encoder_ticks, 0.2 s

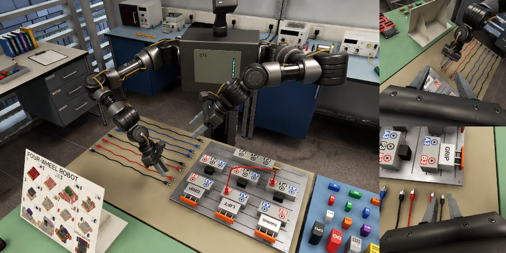R joints 81 43 -99 105 -46 -1 55, 527 -165 82, 13 51 -85, 99 1 16, 24. L joints 110 26 -99 112 -39 4 -70, 516 -27 336, 19 -68 -71, -96 -26 0, 61. Torso joints 812. Base. Camera 1236 155 940, -75 -21 -62, -23 97 -4
2968,2538,917,3238,1526,2032,2671,24,3301,2340,926,3325,1599,2094,1251,61,812,0,0,2048

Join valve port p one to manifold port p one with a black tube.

2952,2533,934,3233,1506,2013,2822,24,3281,2299,912,3310,1619,2072,1242,64,812,0,0,2048
